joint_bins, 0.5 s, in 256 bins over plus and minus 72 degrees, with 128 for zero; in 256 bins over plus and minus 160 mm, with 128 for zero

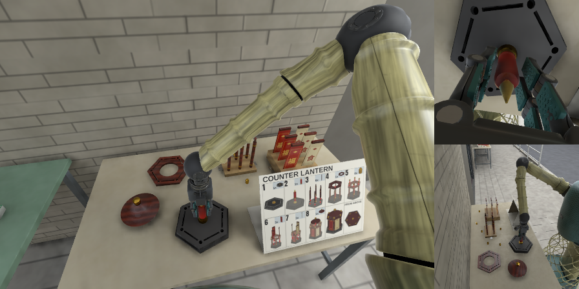R joints 119 14 46 124 -82 -46 -87, 529 32 112, 0 1 -100, 5 -100 -1, 38. Torso joints 681. Base. Head -3 40. Camera 135 -5 759, 76 -4 -65, -5 -100 0

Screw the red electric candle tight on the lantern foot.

127 129 129 128 127 127 119 0 128 128 128 128 128 128
